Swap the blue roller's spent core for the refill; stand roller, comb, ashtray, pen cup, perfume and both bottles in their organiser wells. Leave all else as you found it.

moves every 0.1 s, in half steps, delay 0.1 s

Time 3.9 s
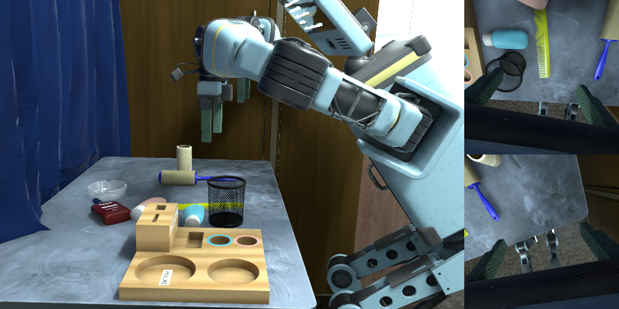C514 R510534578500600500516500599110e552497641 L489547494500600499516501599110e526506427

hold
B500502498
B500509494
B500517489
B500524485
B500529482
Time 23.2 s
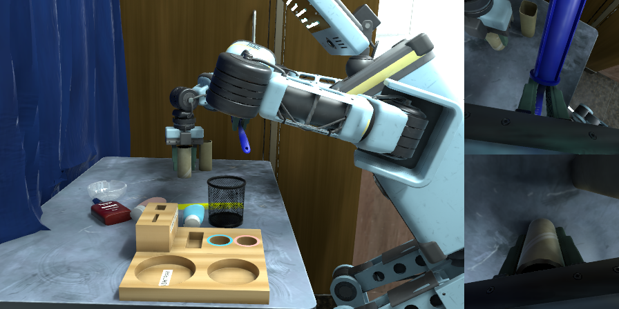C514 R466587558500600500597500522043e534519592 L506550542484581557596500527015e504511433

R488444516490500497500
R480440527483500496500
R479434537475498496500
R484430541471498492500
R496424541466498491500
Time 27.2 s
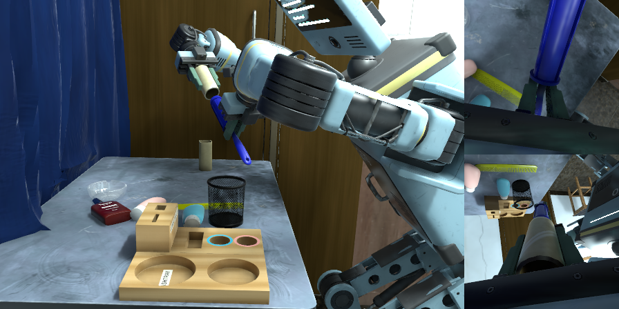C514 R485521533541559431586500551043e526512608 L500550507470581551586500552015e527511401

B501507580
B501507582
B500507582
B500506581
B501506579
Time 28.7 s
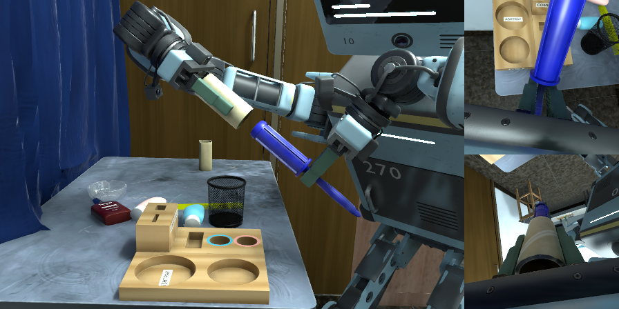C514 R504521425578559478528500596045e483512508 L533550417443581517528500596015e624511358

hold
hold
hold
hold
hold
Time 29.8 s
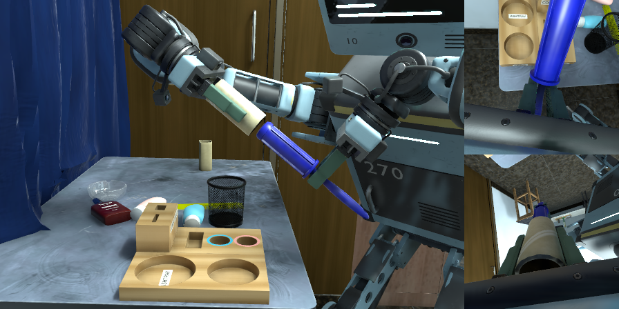C514 R509524422578559479526500597045e482513506 L534550416443581516526500597015e627511358

R523518495
R529524492
R537530489
R543532488
R545534487
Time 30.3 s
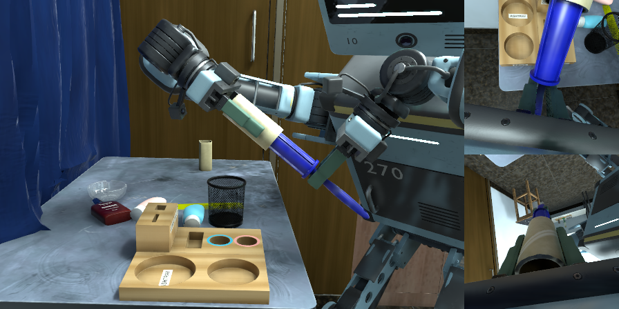C514 R516530420578559479526500597045e482516507 L534550416443581516526500597015e627511358

R545534487e498508498
R543534488e500508500
R535526491e500508498
R525520494e500508498
R514510496500500500500e500504500
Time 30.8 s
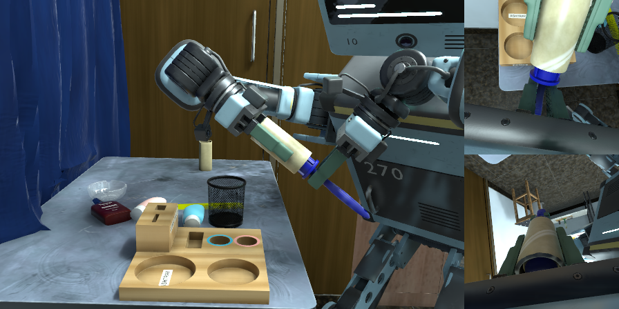C514 R528538417578559479526500596044e482519505 L534550416443581516526500596015e626512358

hold
hold
hold
R500502500500500500510
R500502500500500500507
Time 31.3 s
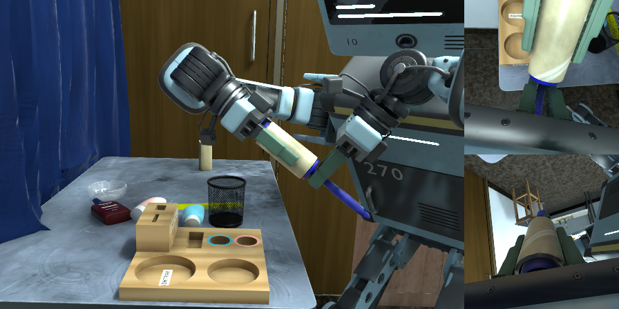C514 R529540417578559479527500596045e482519505 L534550416443581516526500597015e626512358

hold
hold
R494494503
R483486507
R467474509
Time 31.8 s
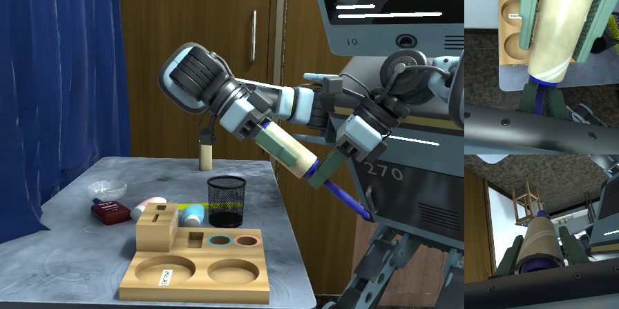C514 R529539417578559479527500596052e482519505 L534550415443581516526500597015e626512358

R451462513
R448458516
R452462515
R459472512
R471478508
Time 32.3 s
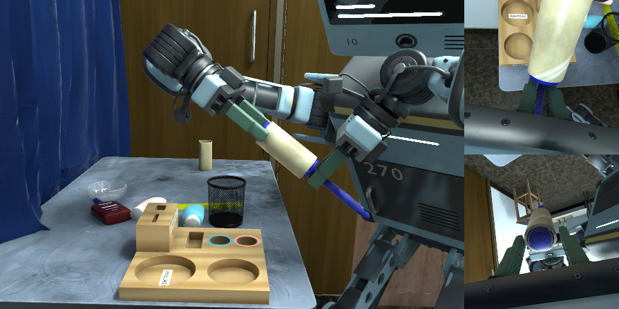C514 R516530421578559478527500596052e482516507 L534550416443581516526500597015e626512358

R482486505
Re502490500
hold
hold
R500500500500500500486
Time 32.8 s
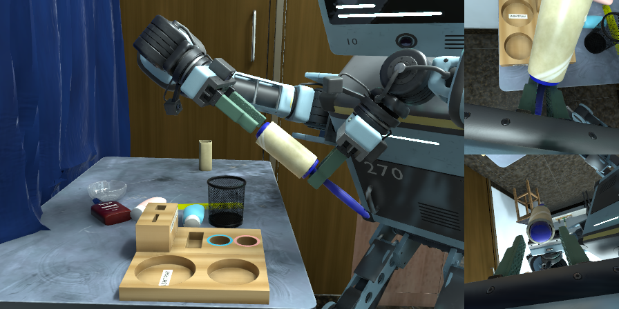C514 R513527422578559479527500596052e482514507 L534550416443581516526500597015e627511358

R500500500
hold
hold
R504504497
R514512496
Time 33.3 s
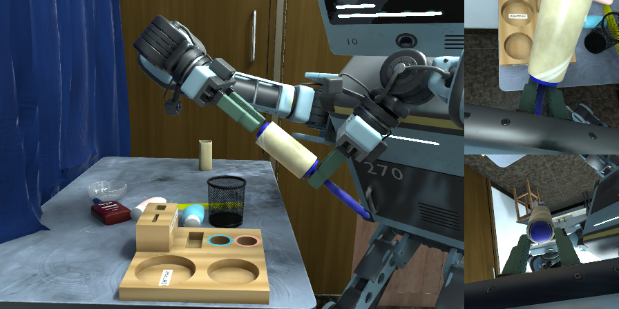C514 R513527422578559479527500596038e482514507 L534550416443581516526500597015e626512358

R521516495
R519516495
R517516493
R523518493
R527520492
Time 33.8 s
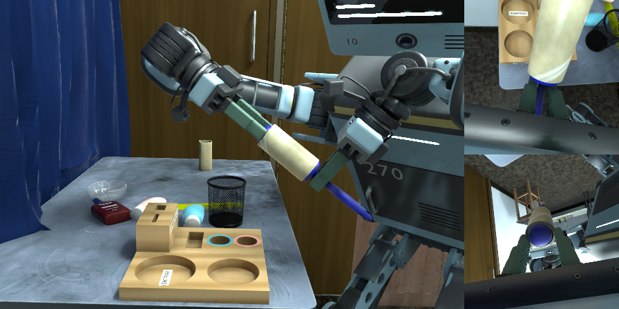C514 R517530420578559478527500596038e482516507 L535551415444581515526500597015e627512358

R529522492
R529522492
hold
R518514495
R504502499
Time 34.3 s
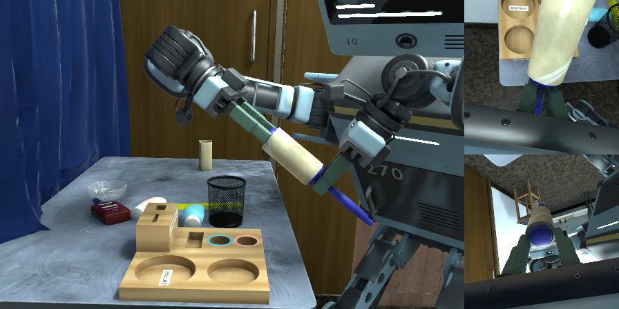C514 R518531420578559478527500596038e481516507 L536552415446583515526500597015e627512358

R492494503
R486490504
R486492504
R492494501
hold
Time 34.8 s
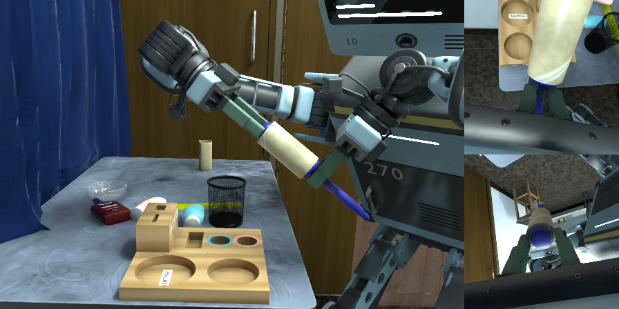C514 R515529421578559479526500596038e482516507 L534550416443581516526500597015e626511358

hold
hold
R500498500500500500515
hold
R500500500
hold
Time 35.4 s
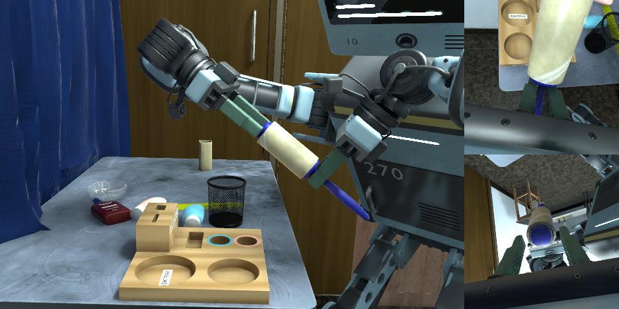C514 R515529421578559479527500596053e482516507 L534550416443581516526500597015e626512358

R508506499
R523516495
R537528489e500504498
R546536485500500502500
R545534487
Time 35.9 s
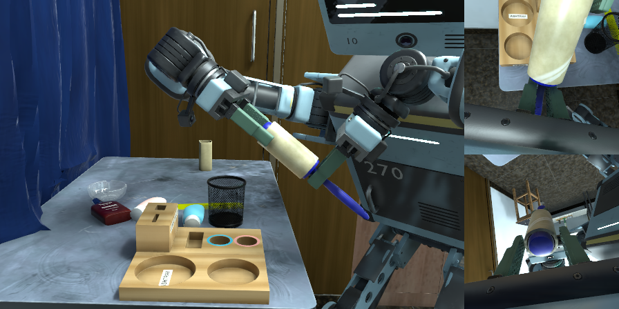C514 R521533419578559479527500596053e482516507 L534550415443581515526500597015e627511358

R535528491
R519516493
R508506497
hold
hold
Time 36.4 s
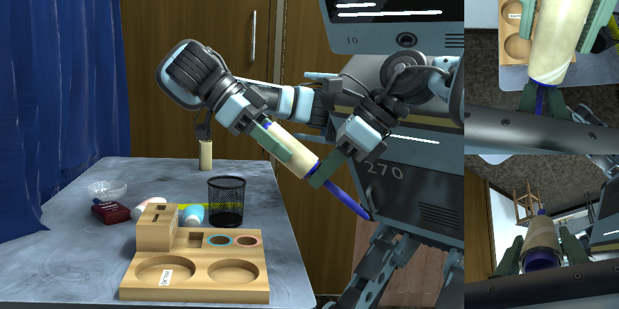C514 R527538417577560479527500596053e482518506 L534550416443581516526500597015e627511358

R500500500500500500497
R500500500500500500496
hold
R500500500500500500497
hold
R500500500500500500497
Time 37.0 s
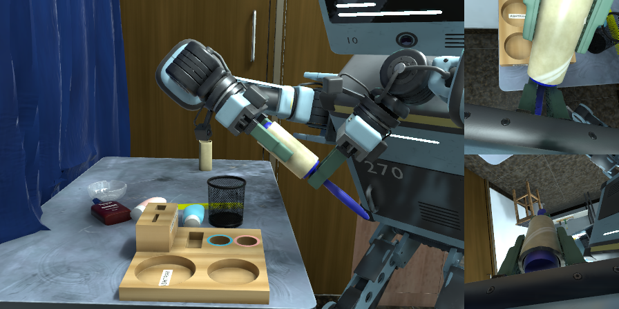C514 R527538417577560479527500596046e482518506 L534550416443581516526500597015e627511358

hold
hold
R500498500
R498496502
R496496503
hold
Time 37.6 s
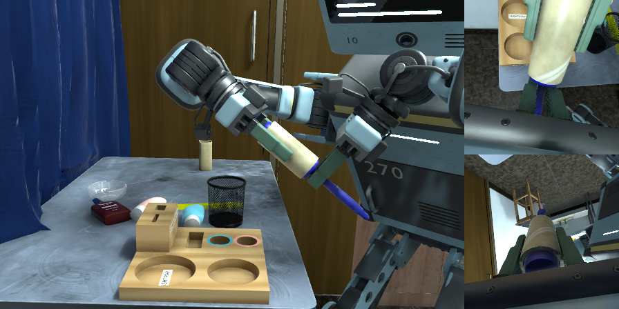C514 R527538417577560479527500596044e482518506 L534550416443581516526500596015e627511358

hold
hold
R498500500500500500497 L502502500500500500527
R498500500500500500496
R500498500500500500508 L500500500
R500498500500500500508
